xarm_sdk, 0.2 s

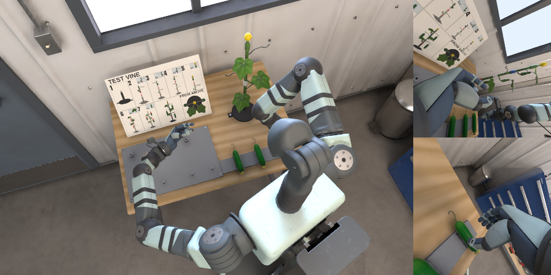R 343 -295 807, -12 18 -98, -26 -95 -14, 40, tips 13 13 104, 18 66 105, 3 66 105, -10 67 102. L 529 27 975, -40 -85 34, -74 51 43, 11, tips 12 -23 104, 13 -57 106, 6 -36 62, -8 -34 55. Base. Camera -57 273 2091, 41 -21 -89, -58 -81 -7
right.set_servo_cartesian([342.5, -294.7, 806.6, -171.8, 9.4, -14.0])
right.set_gripper_position(426)
right.move_thumb(12.7, 12.9, 104.5)
right.move_index(17.6, 66.0, 105.3)
right.move_middle(3.4, 65.9, 105.3)
right.move_ring(-10.4, 66.6, 102.3)
left.set_servo_cartesian([528.9, 26.6, 975.4, 51.4, -57.0, 8.9])
left.set_gripper_position(118)
left.move_thumb(12.1, -22.6, 104.1)
left.move_index(13.0, -56.5, 105.6)
left.move_middle(5.5, -36.3, 62.1)
left.move_ring(-8.0, -33.5, 55.5)
base.move(0.0, 0.0, 0.0)

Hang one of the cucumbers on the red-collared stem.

right.set_servo_cartesian([340.3, -292.2, 800.6, -176.5, 10.8, -18.4])
right.set_gripper_position(424)
right.move_thumb(12.8, 12.6, 104.3)
right.move_index(17.6, 66.2, 105.1)
right.move_middle(3.4, 65.9, 105.8)
right.move_ring(-10.4, 66.4, 102.3)
left.set_servo_cartesian([529.0, 26.7, 975.3, 51.5, -57.0, 8.9])
left.move_thumb(12.2, -22.5, 104.1)
left.move_index(12.9, -56.4, 105.6)
left.move_middle(5.5, -36.4, 61.7)
left.move_ring(-8.0, -33.6, 55.5)
base.move(0.1, -0.1, 0.0)
